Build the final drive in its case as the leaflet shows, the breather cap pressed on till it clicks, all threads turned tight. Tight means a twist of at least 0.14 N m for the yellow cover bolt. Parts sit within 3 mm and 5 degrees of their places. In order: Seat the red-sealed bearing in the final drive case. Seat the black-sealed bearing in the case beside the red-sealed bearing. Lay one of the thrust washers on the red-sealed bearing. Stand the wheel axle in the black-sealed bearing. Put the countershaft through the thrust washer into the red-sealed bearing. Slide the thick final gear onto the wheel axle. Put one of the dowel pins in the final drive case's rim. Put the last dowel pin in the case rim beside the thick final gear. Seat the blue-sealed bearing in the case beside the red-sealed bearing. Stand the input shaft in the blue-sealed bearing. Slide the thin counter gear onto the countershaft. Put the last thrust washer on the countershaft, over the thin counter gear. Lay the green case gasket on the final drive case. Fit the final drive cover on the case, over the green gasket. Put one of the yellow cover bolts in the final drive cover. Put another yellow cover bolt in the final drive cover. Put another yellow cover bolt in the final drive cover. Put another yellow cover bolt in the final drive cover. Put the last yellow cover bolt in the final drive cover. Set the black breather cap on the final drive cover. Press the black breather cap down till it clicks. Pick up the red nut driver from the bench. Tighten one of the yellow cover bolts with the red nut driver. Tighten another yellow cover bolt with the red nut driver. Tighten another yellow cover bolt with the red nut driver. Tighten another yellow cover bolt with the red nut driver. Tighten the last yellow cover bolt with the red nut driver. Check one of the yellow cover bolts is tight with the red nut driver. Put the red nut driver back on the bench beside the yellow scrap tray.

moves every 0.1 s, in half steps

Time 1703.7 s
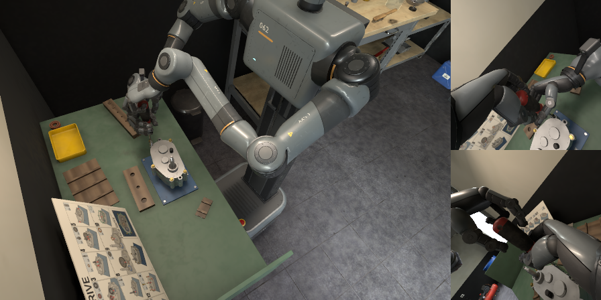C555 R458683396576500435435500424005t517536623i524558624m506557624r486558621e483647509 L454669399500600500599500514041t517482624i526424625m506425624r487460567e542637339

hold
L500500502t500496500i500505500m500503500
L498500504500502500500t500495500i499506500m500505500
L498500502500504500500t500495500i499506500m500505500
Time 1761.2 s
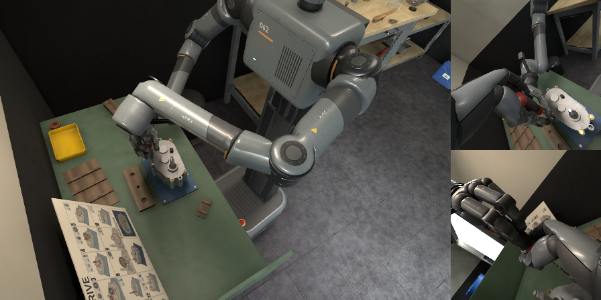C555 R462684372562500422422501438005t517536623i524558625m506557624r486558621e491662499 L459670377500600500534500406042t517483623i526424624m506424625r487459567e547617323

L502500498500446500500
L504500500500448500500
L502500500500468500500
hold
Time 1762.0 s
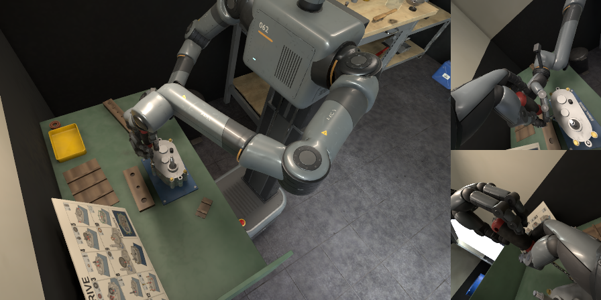C555 R462684372562500422422501438005t517536623i524558625m506557624r486558621e491662499 L459670377500600500564500423042t517483623i526424624m506424625r487459567e553615319

Lt500492500i499507500m500509500
Lt500488500i499511500m500511500
L500500500t500498500i500501500m500501499
Lt500494499i500501500m500502499r500500498
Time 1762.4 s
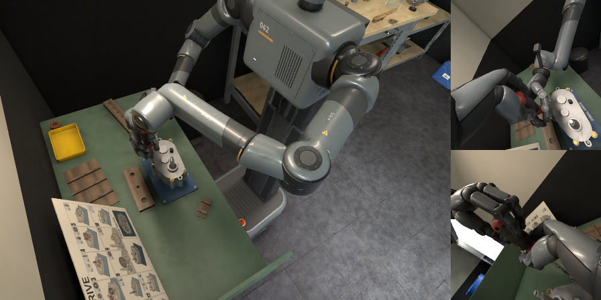C555 R462684372562500422422501438005t517536623i524558625m506557624r486558621e491662499 L459670377500600500564500423028t517476624i525432624m506431625r487459567e553615319

Lt500489497i500502499m500505497r500500497
Lt501486497i500506499m500507498
R500494500 L502494500r500500497
R500490500 L500488500t501487497i500506499m500510497r500500497
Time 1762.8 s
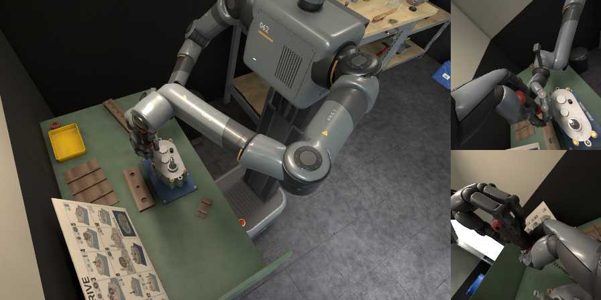C555 R462684372562500422422501438005t517536623i524558625m506557624r486558621e491662499 L459669377500600500564500423026t517473623i525432624m506430624r487459564e553615318

R500484500 L500484500e500488498
R502480500 L500480500r500500497e502484496
R502478500 L500476500
R502480500 L500476500
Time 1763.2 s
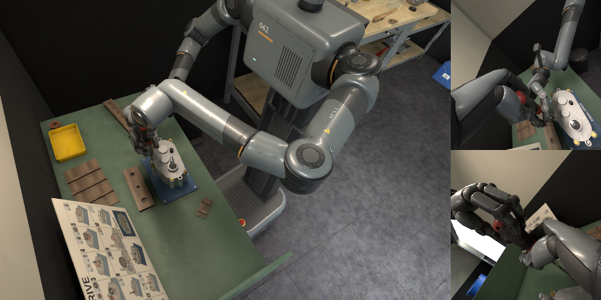C555 R462680372562500422422501438005t517536623i524558625m506557624r486558621e490660500 L459665377500600500564500423025t518474623i525433624m506431624r487459560e553612318

R500486500 Lt500486497r500499497
L502494500
hold
hold
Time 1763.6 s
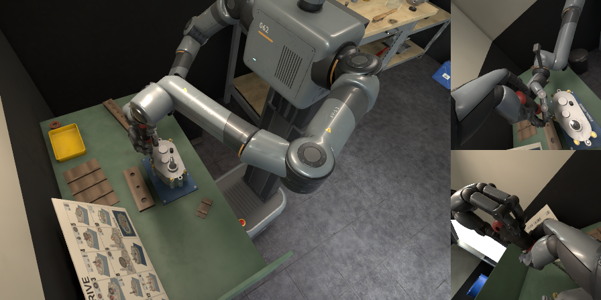C555 R462678372562500422422501438005t517536623i524558625m506557624r486558621e490660501 L459664377500600500564500423025t517474623i525433624m506431624r487458557e553611318

R498500504 L496498502500484500500r500499499
R494500506 L494498506500466500500
R489498509 L491498509500460500500
R487496509t500497500i500503499m500503500r500503500 L489498511500462500500
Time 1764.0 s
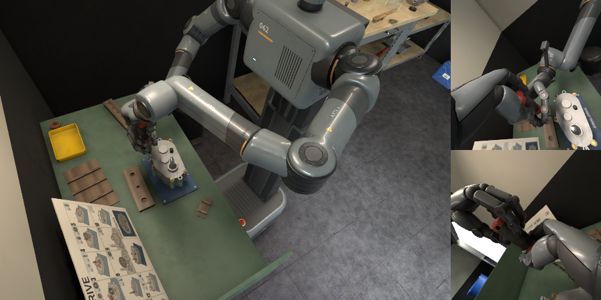C555 R461678373562500422422501438005t517536623i524558625m506557624r486558621e489659501 L458663378501600500578499438025t517474623i525433624m506431624r486457556e553610318

R485496511t500491500i501508499m500509500r499509500 L487496513500462502500
R485498511t500486500i501514500m500514500r499513500 L485496515500460502500
R485498511t500486500i501514500m500514500 L485496515500460500500
R483496513r499509500 L485496513500460500500
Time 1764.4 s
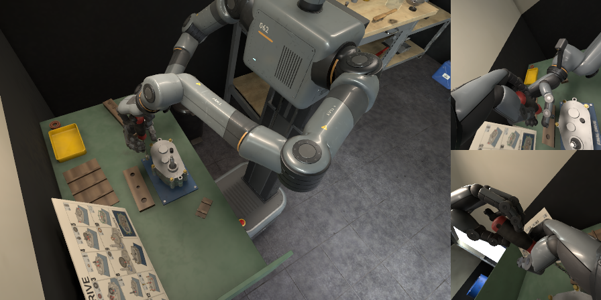C555 R458677375562500422422501438030t517524623i526570625m506570624r485569621e488658502 L455663380501600500593500463025t517474623i525433624m506431624r486457556e551611319

R485496513 L485496513500462500500
R487498511 L487498511500462500500
R489498507 L491498509500460500500e481502517
R492498505 L494498506500462500500e483500515
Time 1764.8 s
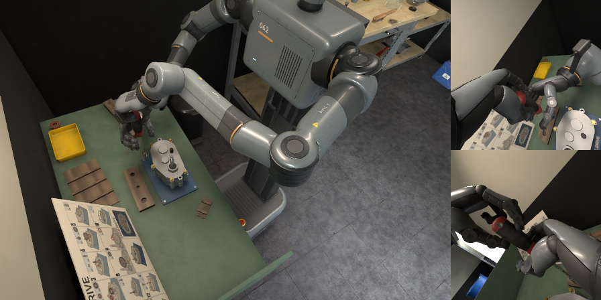C555 R454677377562500422422501438038t517519623i526574624m506574624r485574621e487656503 L452662383501600501600499492025t517474623i525433624m506431624r486457556e547613323

L496498502500478502500
hold
R498498502
R495496508
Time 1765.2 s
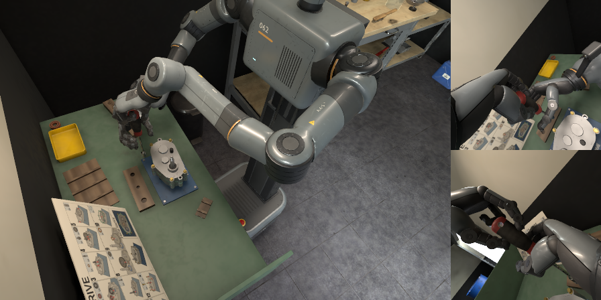C555 R454676378562500422422501438038t517519623i526574624m506574624r485574621e487656503 L451662383500600501600500502025t517474623i525433624m506431624r486457556e545613324

R491496513
R489494517
R487494519
R487494519
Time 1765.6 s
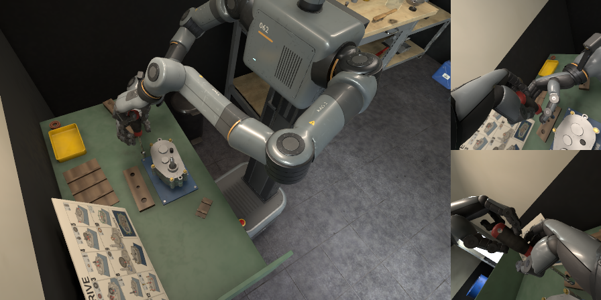C555 R451675381562500422422501438038t517519623i526574624m506574624r485574621e486654505 L451662383500600501600500502025t517474623i525433624m506431624r486457556e545613324

R489496515
R493496510
R496498504
hold
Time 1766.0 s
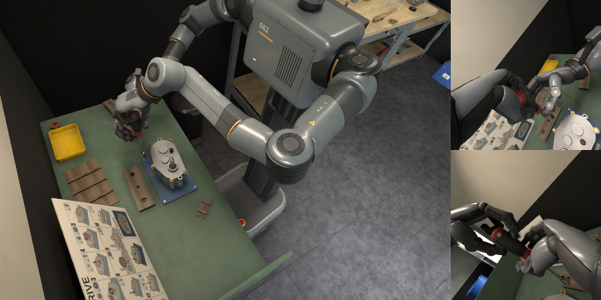C555 R449675384562500422422501438038t517519623i526574624m506574624r485574621e486652506 L451662383500600501600500502025t517474623i525433624m506431624r486457556e545613324

hold
hold
L502498500500486500500
L502498502500472500500
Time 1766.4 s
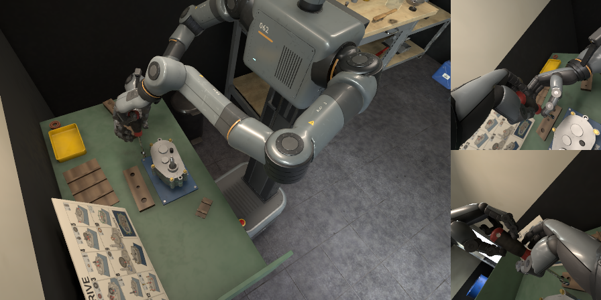C555 R449675383562500422422501438038t517519623i526574624m506574624r485574621e486652506 L451662383500600501600500509025t517474623i525433624m506431624r486457556e545613324

L500498502498466500500
L500500502498464500500
L500500500500464500500
L500500500500466500500
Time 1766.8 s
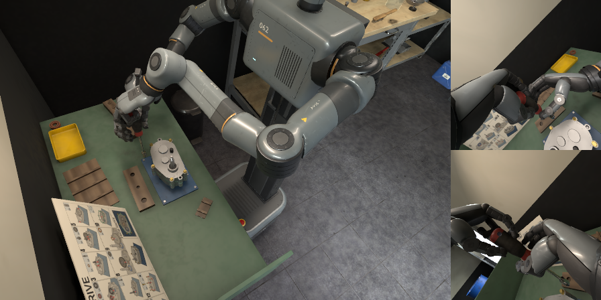C555 R449675384562500422422501438038t517519623i526574624m506574624r485574621e486652506 L451662383500600501593500536025t517474623i525433624m506431624r486457556e542615328

L500498500500466500500e480496521
L502498500500466500500
L502498502500466500500
L500500502498468500500
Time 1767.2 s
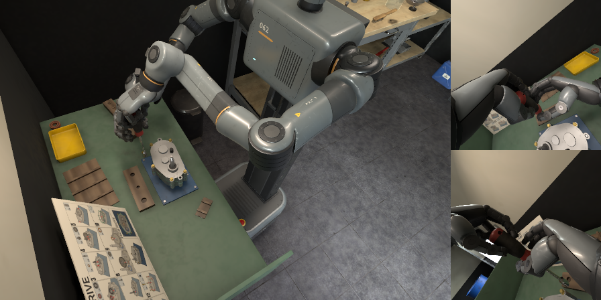C555 R449675383562500422422501438038t517519623i526574624m506574624r485574621e486652506 L451662383500600501581500558025t517474623i525433624m506431624r486457556e538615332

L500500500498480500500
hold
hold
hold
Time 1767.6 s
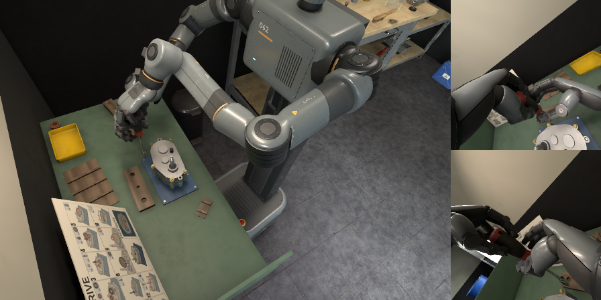C555 R449675383562500422422501438038t517519623i526574624m506574624r485574621e486652506 L451662383500600500578500563025t517474623i525433624m506431624r486457556e536615334

hold
Rt500503500i500498500m500498500r500497500
Rt500505500i500496500m500496500r500495500
Rm500496500
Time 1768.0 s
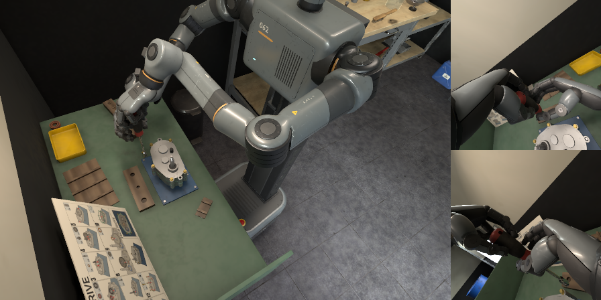C555 R449675384562500422422501438033t517522623i526572624m506572624r485571621e486652506 L451662383500600500578500563025t517474623i525433624m506431624r486457556e536615334

Rt500504500i500496500m500496500r500495500 L500498500
Rt500503500i500497500m500496500r500495500
Rt500503500i500497500m500496500r500495500
Rt500503500i500497500m500496500r500495500
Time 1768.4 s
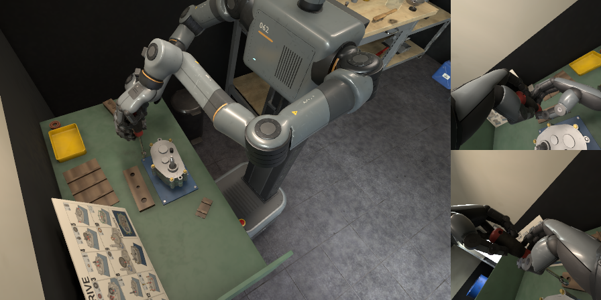C555 R449675383562500422422501438025t517526623i525568624m506567624r486565621e486652506 L451662383500600500578500563025t517473623i525433624m506431624r486457556e536615334

Rt500504500i500497500m500496500r500495500
Rt500499500i500497500m500495500r500495500
Ri500497500m500501500r500495500
Ri500496501r500495500
